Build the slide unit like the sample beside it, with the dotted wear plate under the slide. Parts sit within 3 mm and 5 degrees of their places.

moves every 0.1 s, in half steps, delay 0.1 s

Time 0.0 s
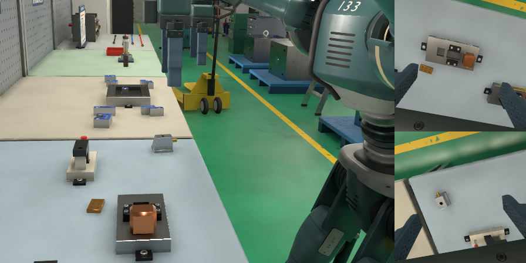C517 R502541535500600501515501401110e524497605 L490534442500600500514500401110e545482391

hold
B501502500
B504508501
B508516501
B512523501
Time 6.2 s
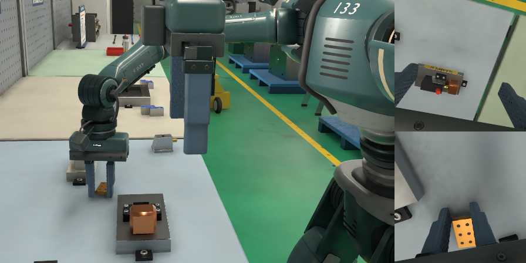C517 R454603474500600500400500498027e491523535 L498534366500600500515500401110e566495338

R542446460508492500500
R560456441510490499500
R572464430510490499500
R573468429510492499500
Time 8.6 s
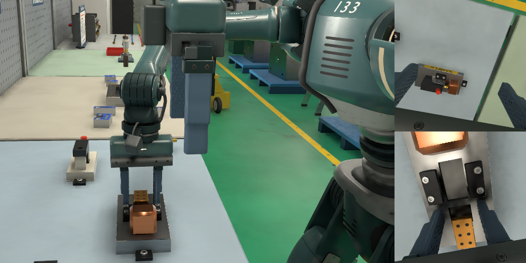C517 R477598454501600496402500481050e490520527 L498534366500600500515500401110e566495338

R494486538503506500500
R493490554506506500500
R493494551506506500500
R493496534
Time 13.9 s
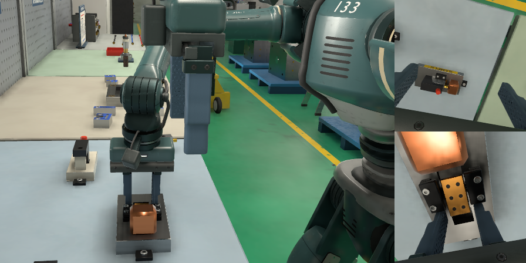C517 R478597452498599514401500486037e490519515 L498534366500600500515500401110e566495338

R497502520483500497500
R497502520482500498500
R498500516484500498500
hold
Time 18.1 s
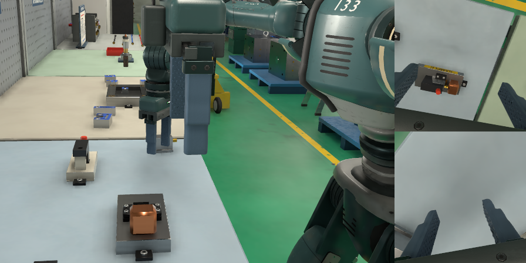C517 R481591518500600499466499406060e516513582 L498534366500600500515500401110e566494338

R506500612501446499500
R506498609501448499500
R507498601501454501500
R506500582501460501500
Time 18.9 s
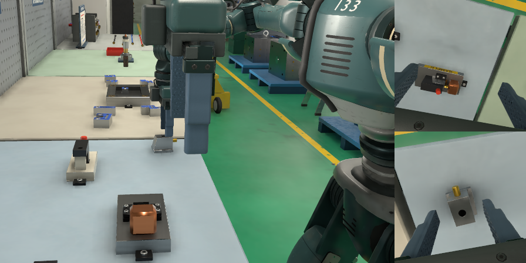C517 R483593553500600500525500403060e541516597 L498534366500600500515500401110e566494338

hold
hold
R497512497500498500485
R495522494500496500500
R493528496
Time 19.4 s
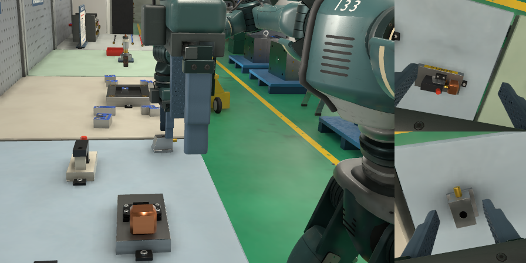C517 R483594553500600500526500403056e540516596 L498534366500600500515500401110e566494338

R494524497499496501500
R497516497
hold
hold
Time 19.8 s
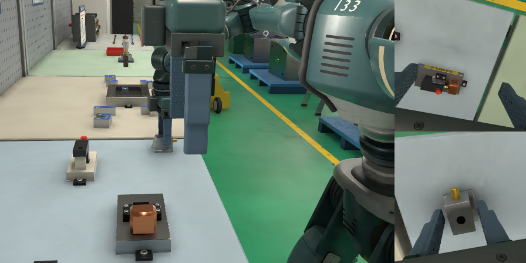C517 R482599552500600500529500404045e538516595 L498534366500600500515500401110e566494338

R500500500500500500460
R500500500500500500460
R500500500500500500460
R500500500500500500467
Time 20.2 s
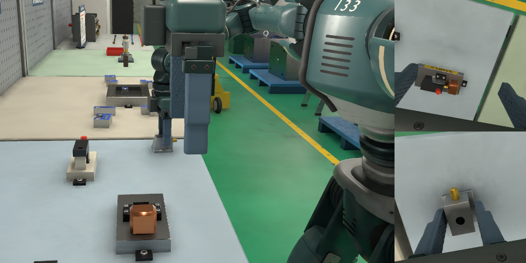C517 R482599552500600500529500404034e537516595 L498534366500600500515500401110e566494338

hold
hold
R500498500500502500500
R499490499500506500500
R500480494500512500500
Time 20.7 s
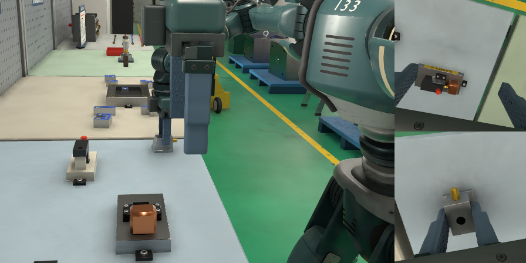C517 R482599552500600500528500404030e537516595 L498534366500600500515500401110e566494338

R497470473500522500500
R496470449500530500500
R494474426500534500500e453486479 Le501500501
R493482416500538500500
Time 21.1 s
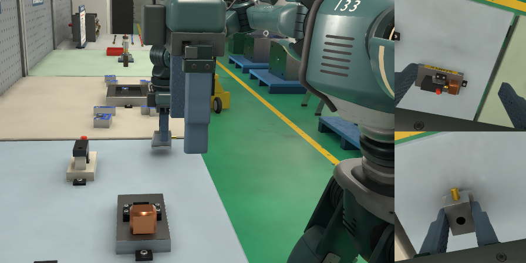C517 R481594545500600500511500401030e535516594 L498534366500600500515500401110e566494338

R493488411500538500500
R495490409500538500500
R496492411499538501500
R493492411499538501500e439490453
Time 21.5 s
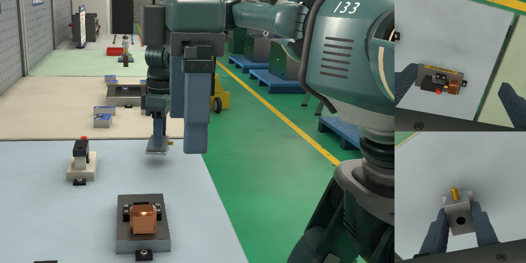C517 R480592527500600501484501401030e522514587 L498534366500600500515500401110e566494338

R493490411497538500500e437490441
R493490411499540499500
R494492412500540500500
R493490411500538500500
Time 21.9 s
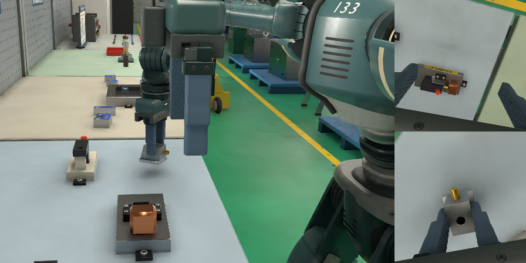C517 R479591509500600500457500410030e510512576 L498534366500600500515500401110e566494338

R496490411499538501500
R496490411499538501500
R493490411500538500500
R493490411500538500500e463494422
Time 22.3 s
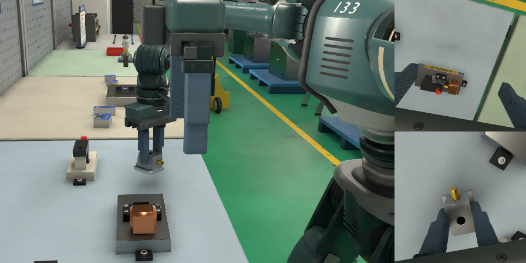C517 R478590490500600500435500424030e500513562 L498534366500600500515500401110e566494338

R494490412500540500500
R494490412499540501500
R494490412499538501500
R494492415499536501500
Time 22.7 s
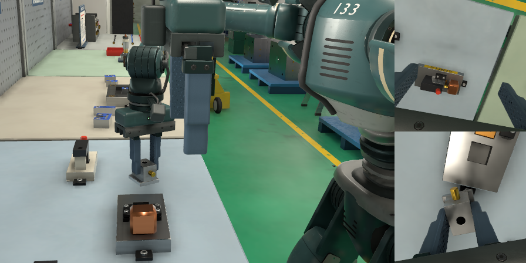C517 R477589472500600500416500446030e493512545 L498534366500600500515500401110e566495339

R497496426500534500500
R498502442500530500500
R498510466500522500500
R499516484499512501500
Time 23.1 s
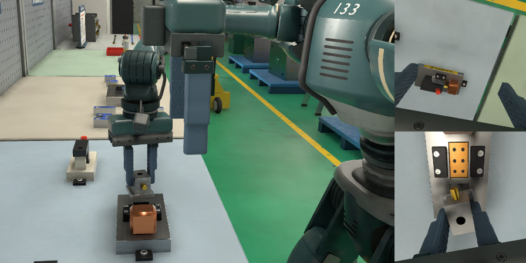C517 R476589458500600500406500466030e490514530 L498534365500600500515500401110e566494339

R500512497
R501504499500502500500
hold
hold
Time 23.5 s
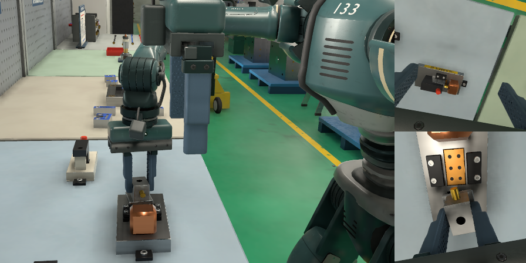C517 R476591457500600500405500470030e490516528 L498534366500600500515500401110e566495339

hold
R501500499
R502504496
R502506493503500500500
R502504493
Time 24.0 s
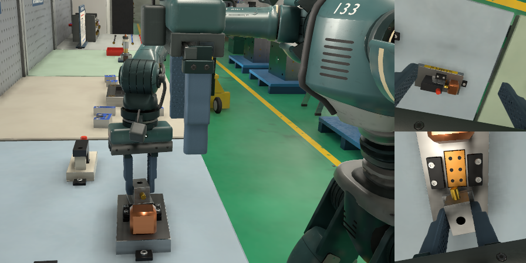C517 R477592456500600500405500470030e490516527 L498534366500600500515500401110e566495338

R502502490
R502498490
R500498492
hold
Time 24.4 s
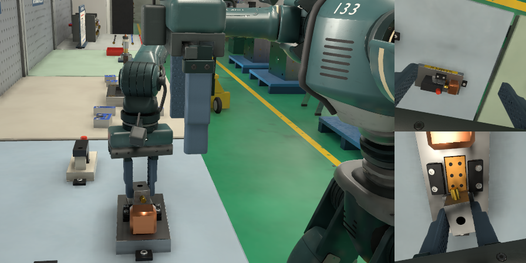C517 R477593454500600501405500470030e490516525 L498534366500600500515500401110e566495338

R497498497500502500500
R499498496500506500500
R502498493500512500500
R503500492500516500500
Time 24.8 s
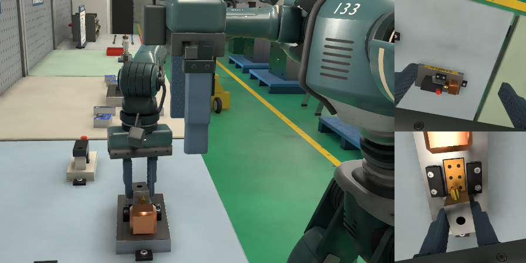C517 R477593454500600501404500473030e490517524 L498534366500600500515500401110e566495339

R505500490500518500500
R505500490499516501500
R503498489500510500500
R503498489500504500500
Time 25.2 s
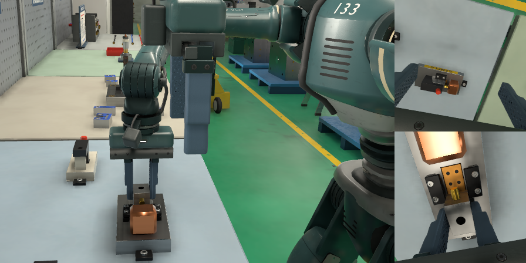C517 R478593452500600501401500484030e490517523 L498534366500600500515500401110e566495338

R503498489
R503498489
R502498487
R502498487
